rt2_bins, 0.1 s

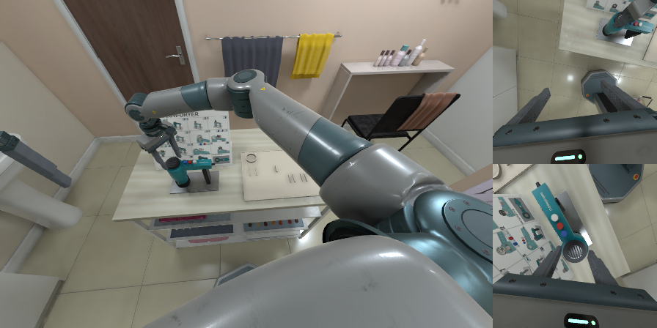R 667 86 1029, 0 0 -100, -55 83 0, 67. L 463 330 1275, 0 0 -100, 0 -100 0, 128. Base. Head -24 52. Camera 125 -28 1583, 56 -25 -79, -40 -91 0

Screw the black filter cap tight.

0 128 128 128 128 128 129 122 128 128 128 128 128 128 0 128 128 128 128 128
